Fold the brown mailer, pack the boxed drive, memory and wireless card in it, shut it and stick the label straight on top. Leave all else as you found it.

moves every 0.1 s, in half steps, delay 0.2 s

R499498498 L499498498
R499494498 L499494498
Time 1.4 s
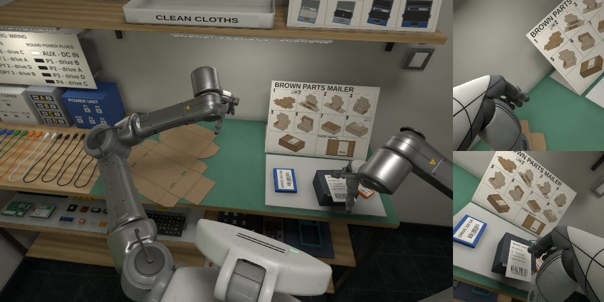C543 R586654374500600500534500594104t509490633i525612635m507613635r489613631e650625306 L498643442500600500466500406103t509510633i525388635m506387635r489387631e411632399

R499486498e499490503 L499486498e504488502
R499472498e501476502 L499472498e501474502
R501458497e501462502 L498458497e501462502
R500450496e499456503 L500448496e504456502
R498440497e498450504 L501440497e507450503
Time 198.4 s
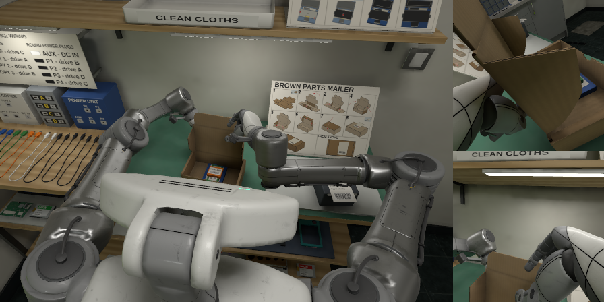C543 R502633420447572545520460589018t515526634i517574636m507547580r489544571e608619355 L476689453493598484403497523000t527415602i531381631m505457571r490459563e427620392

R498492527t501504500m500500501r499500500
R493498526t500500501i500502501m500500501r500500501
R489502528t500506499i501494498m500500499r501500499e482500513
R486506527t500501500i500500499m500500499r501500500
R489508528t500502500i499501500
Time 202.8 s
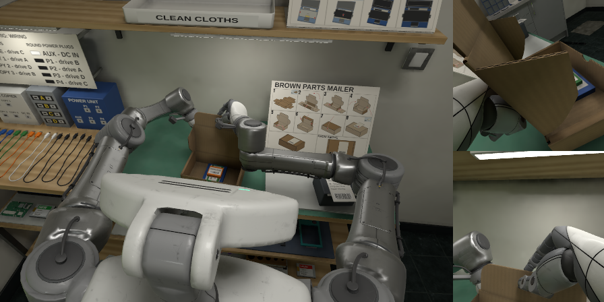C543 R493641443447570548524457587000t517544635i516568636m507547580r489544571e595628364 L476689452493598484403497523000t527415602i531381631m505457571r490459563e425618392

Rt505539475i509459476r500500497
Rt505537476m500500497r500500497
Rt505536477m500500497r500500497
Rt504535478m500500497
Rt504535478m500500497r500501497
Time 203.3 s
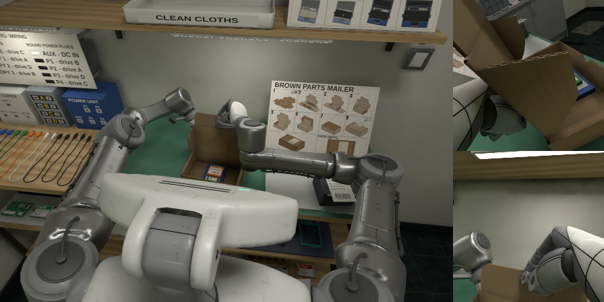C543 R492641443447570548524458588000t519551632i517563635m507547574r489544566e595628364 L476689452493598484403497523000t527415602i531381631m505457571r490459563e425618392

Rt504535478m500500497r500501497
R497502492506500499500t504535478m500500497
R495504480518500496500t504535478m500500497r500501497e500524496
R493504469531500493500t504534478m500500497e499540491
R492506465537500491500t504534478m500501498r500501497e498546489
R491508466537500491500t504534478m500501498
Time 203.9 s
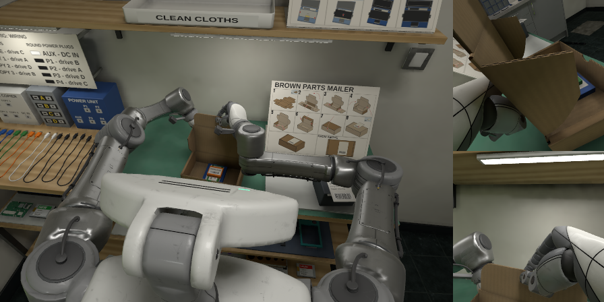C543 R492641440449565556522447582000t519551632i517563635m507547570r489546562e595632363 L476689452493598484403497523000t527415602i531381631m505457571r490459563e425618392

R491512466537500491500t504534479
R493514469539500490500t504533479
R494514471539500490500t504533479i509460475e496544486
R492518472537498491500t504533479i509459475e496538486
R493524469537498491500t504533480e494538487
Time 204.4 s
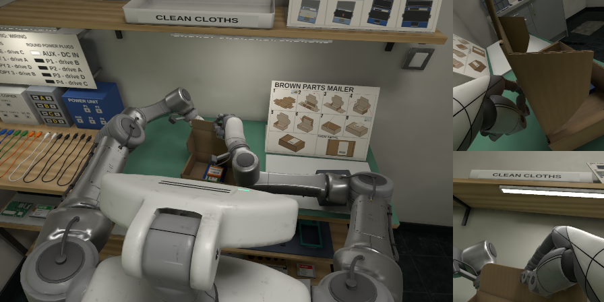C543 R490643433454548575516422560000t519552632i517564635m507548568r489547560e593644360 L476689452493598484403497523000t527415602i531381631m505457571r490459563e425618392

R493528469537500491500t503532480e493538488
R493534469537500491500t503532480e493536488
R493540469537498491500t503531481
R491554466535498492500t503531481i509458474
R492566468529498494500t504533479i509459476
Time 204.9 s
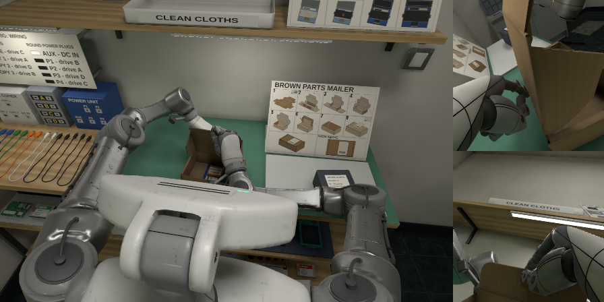C543 R488647425458525587508405531000t519553631i517565635m507548568r489547560e592652357 L476689452493598484403497523000t527415602i531382631m505457571r490459563e426619392

R492570472517496497500t504533479e487536487
R493560478506496499500t504534478i508460477e489524490
R497536488502498499500t505535477
Rt505537476
Rt505538475i507462478
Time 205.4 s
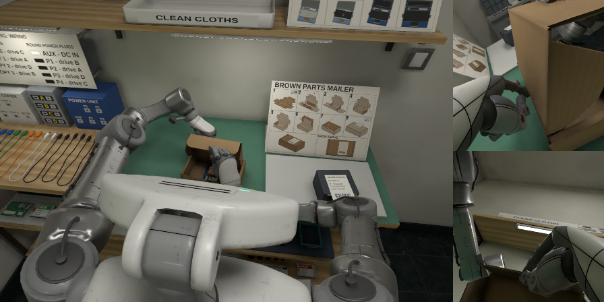C543 R486660419458512590505401516000t519550633i518563634m507548568r489547560e589660354 L476689452493598484403497523000t527415602i531382631m505457571r490459563e426619392

Rt505538475
Rt506538475
Rt506538475
R498504501494500501500t503525487i503475489 Li500499500
R500498500488500503500t500504499i500495499
R499494498482500504500t500499500i499500500
R498490497480500503500i498501500
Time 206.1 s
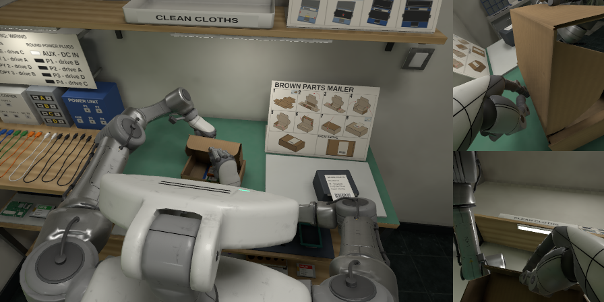C543 R486660419458513590505402517000t519550633i521563635m507548568r489547560e589661354 L476689452493598484403497523000t527415602i531381631m505457571r490459563e426619392

R499488494482500504500t500500499i499500499
R499486494482500504500i500499499
R500484496480500505500t500498500i500499499 Li500501500
R499484498474504504500t499492501i500503500m500499503r500499502e501492506
R499484498469506503500t497484501i499509500m500499506r500497506
